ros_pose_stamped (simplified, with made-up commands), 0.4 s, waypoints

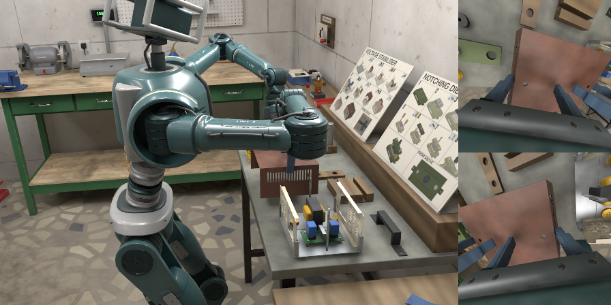R 380 17 995, 0 29 -96, -2 -96 -29, 82. L 382 162 997, -1 -30 -95, -1 -95 30, 82. Base. Camera 116 -1168 1524, 7 92 -38, 99 -9 -4
right_pose: {position: {x: 0.3797, y: 0.0170, z: 0.9952}, orientation: {x: -0.989, y: 0.011, z: 0.000, w: 0.148}}
right_gripper: {position: 0.0825}
left_pose: {position: {x: 0.3818, y: 0.1618, z: 0.9971}, orientation: {x: 0.989, y: -0.005, z: -0.005, w: 0.150}}
left_gripper: {position: 0.0823}
base: {forward: 0.0000, left: 0.0000, turn_left: 0.000}

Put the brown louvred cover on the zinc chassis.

right_pose: {position: {x: 0.3805, y: 0.0266, z: 1.0773}, orientation: {x: -0.985, y: 0.009, z: -0.002, w: 0.173}}
right_gripper: {position: 0.0800}
left_pose: {position: {x: 0.3820, y: 0.1499, z: 1.0766}, orientation: {x: 0.985, y: -0.008, z: -0.003, w: 0.173}}
left_gripper: {position: 0.0798}
